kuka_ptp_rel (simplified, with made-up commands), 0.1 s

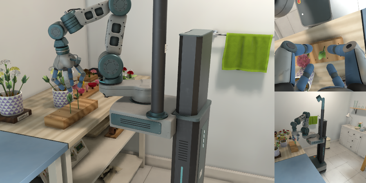R joints -24 -10 -18 137 12 68 -9, 386 140 989, -7 -14 -99, 84 52 -13, 58, tips 0 -40 157, 37 0 156, 0 38 156, -38 0 156. Torso joints 584. Base. Camera -454 1178 1385, 41 -86 -31, -90 -43 1

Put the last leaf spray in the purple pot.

PTP_REL {A1 0.30, A2 0.25, A3 1.66, A4 0.41, A5 -0.54, A6 -2.11, A7 0.11}
GRIP(52.8)
SET_thumb({thumb_x 0.0, thumb_y -1.2, thumb_z 0.3})
